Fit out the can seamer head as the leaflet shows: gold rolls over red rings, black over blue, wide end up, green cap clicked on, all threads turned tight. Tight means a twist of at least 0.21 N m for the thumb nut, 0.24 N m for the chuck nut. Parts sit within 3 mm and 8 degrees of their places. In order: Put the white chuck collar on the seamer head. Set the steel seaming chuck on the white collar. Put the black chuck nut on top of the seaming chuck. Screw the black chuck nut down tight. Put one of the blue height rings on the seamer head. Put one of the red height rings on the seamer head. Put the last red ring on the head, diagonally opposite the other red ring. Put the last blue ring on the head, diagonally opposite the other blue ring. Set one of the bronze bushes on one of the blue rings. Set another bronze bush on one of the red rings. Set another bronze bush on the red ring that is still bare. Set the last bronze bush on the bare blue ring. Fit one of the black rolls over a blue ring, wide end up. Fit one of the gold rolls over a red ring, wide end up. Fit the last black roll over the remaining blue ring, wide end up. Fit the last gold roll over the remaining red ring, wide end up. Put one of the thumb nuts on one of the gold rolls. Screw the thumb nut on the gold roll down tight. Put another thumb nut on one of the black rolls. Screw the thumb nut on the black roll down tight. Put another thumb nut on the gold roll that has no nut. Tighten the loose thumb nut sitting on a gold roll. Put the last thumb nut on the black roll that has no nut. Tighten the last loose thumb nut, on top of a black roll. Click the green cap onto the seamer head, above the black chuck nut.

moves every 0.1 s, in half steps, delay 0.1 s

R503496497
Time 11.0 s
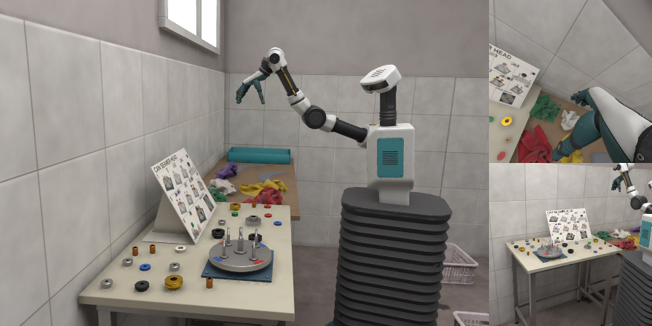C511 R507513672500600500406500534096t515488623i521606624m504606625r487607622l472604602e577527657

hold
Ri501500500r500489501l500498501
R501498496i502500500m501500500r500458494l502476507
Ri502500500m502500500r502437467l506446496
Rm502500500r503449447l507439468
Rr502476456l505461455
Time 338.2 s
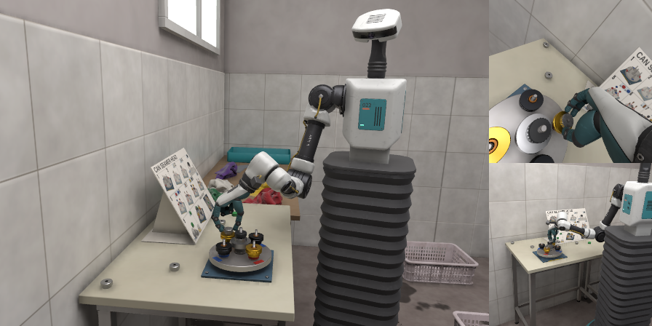C511 R489604525500600500401500489029t511524624i524570625m506567624r490540558l479540552e551585593

R504496499500406500500t504500501i500496501m500497501r500500508l500499508
R504500499500404500500t504499501i500496500m500498501
R504504499500404500500i500495500m500497501
R503508500499404498500t501503500m501500500l500500501
R503508500499416498500t501508499i499496499m500498499r500500499l501500499
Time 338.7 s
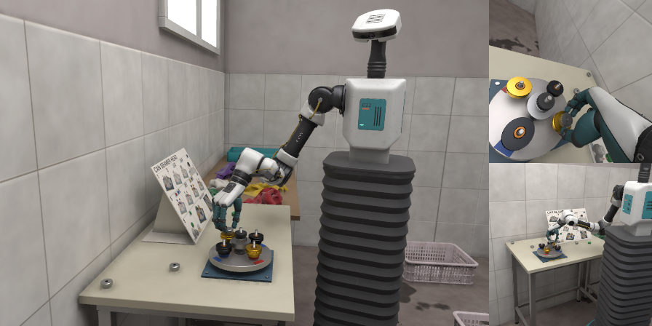C511 R490605525499600500441500419028t515524624i524567625m506566625r490540566l478539560e532577617

R503504500499448498500t501512498i499495499m500496499r500500497l501500497
Rt501511497i499494498m500495498
Ri499493498m500495498r500500497l501500497
Rt500510498r500500497
Rm500495499l500500498
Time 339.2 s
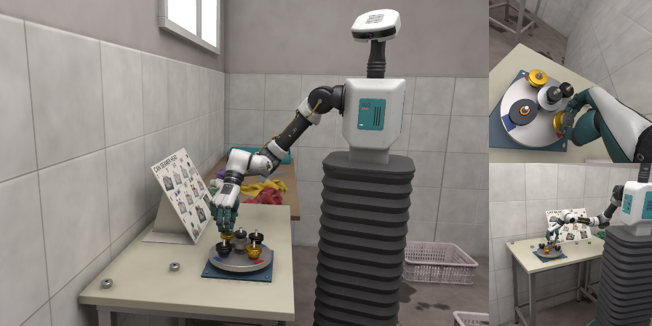C511 R490606525500600500460500408023t516528624i524566625m506565624r490540563l479539556e526571622

R504500499500528500500r500500497l500500498
R504500499500566500500
R504500499502592499500r500500497l500501498
R502500499502598499500
R503500497501572502500t506509498i499494499r499501498l500501498
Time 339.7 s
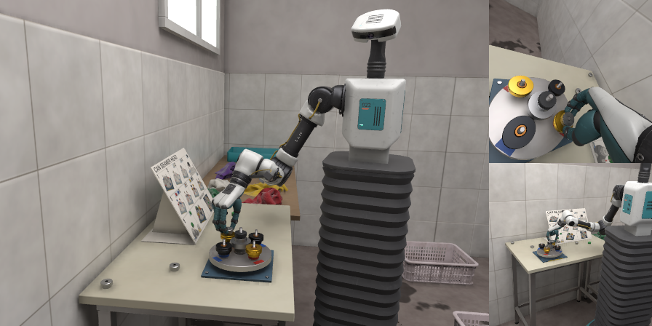C511 R490606525501600499424500435022t511528624i524565625m506566625r491540559l479540553e536580614

R504498499501536502500
R501498502t507510498m499493497l500501499
Rt507510498r500501499l500501499
hold
hold
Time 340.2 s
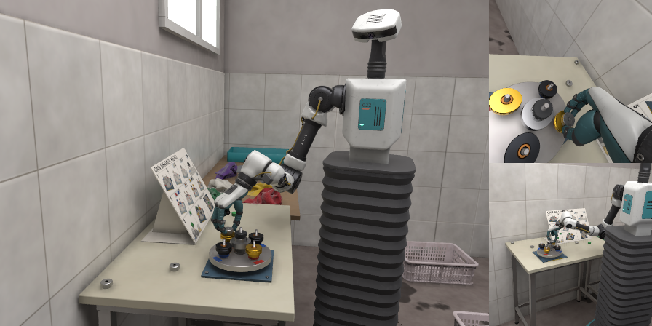C511 R490606525500600499411500454022t512528624i524564625m506566625r490541557l478541551e545584605

Rt507510498r500501499
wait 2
R501498502500516500500
R503498500500526500500
R503498500501522502500
Rt507511497r500501500l500501500
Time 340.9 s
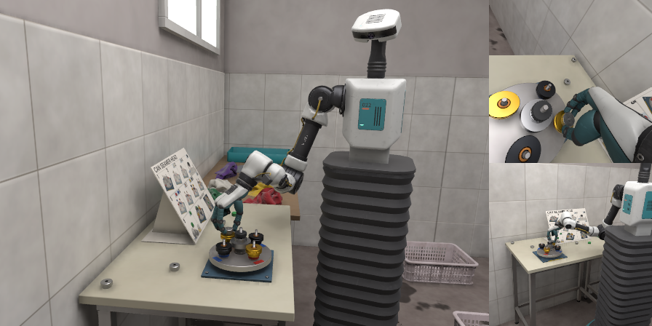C511 R490606525500600499407500462022t513528624i525564625m506565625r490542556l478541551e547585602

hold
hold
hold
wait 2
Rt509520494i497490497m500490496r500500501l501499501
Rt510532487i497484494m500484493
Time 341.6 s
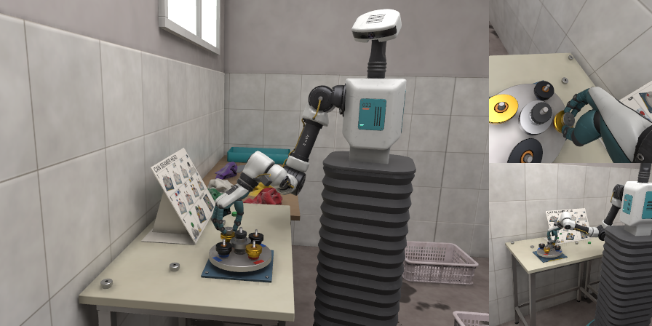C511 R490606525500600500406500466022t513528624i525564625m506566625r490543556l478542551e548585601

R501498502500518500500t510536485i497482494m500482492
R501498502500548500500t509535485r499500499
R500498500500572500500l500500499
R502498499502580499500t509532486i495484494m498484493
R501498502502582499500t511530488i496486495
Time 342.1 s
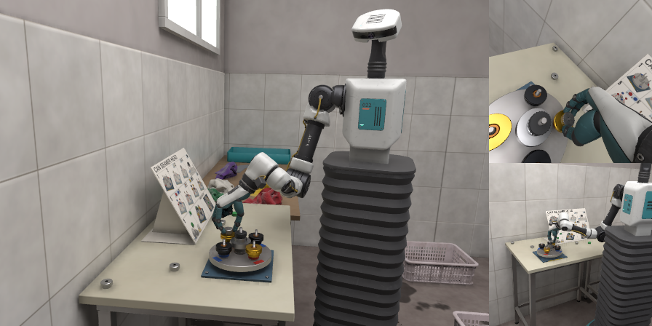C511 R490606525500600499400500499021t512528624i526563625m507565625r490543556l478541551e552586593

R501498502503580500500t513528490i496488496m498485494
R503496503501564502500t509525491m500487495
R503496503500534500500t509525491i497489496m500488495
Rt505513496i498494498m500493497
Rt497500500i501500500m499499500
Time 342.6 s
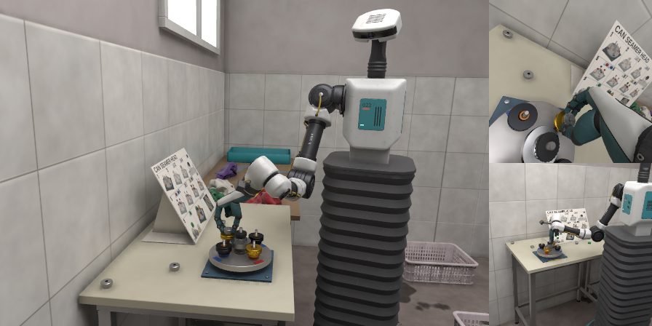C511 R489606524500600499412500547020t519529624i524562625m506565625r489543556l478541551e553582578

Rt495497500i501503500m500502500
Rt496496500i500505500m500504500
R504496502500500500500t497496499i500505500
Rt499498500m500502500
Rt500498500i500502500r500499501l500499501
